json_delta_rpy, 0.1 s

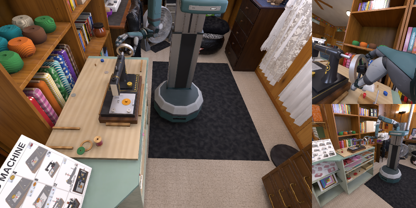R 469 -444 1051, 69 -37 -62, 14 -77 62, 92, tips 14 -5 125, 21 103 125, 5 102 125. Base. Camera 1379 -261 1606, -66 0 -75, -2 100 2

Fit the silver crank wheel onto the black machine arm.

{"arm": {"position": {"x": 1.6, "y": -0.7, "z": 4.1}, "rotation": {"roll": 0.6, "pitch": -2.9, "yaw": -0.2}, "grip": 0.80}}
